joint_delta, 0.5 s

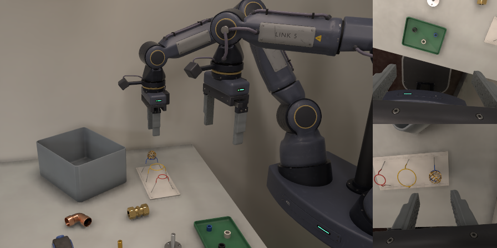R joints 22 21 10 85 -24 72 3, 466 -379 149, -1 0 -100, -14 -99 0, 44. L joints -39 37 3 66 -17 91 44, 444 -45 273, 0 0 -100, 0 -100 0, 110. Torso joints 440. Camera 905 636 610, -44 -82 -37, -88 47 3

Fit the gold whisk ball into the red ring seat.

R506532489520490445510500
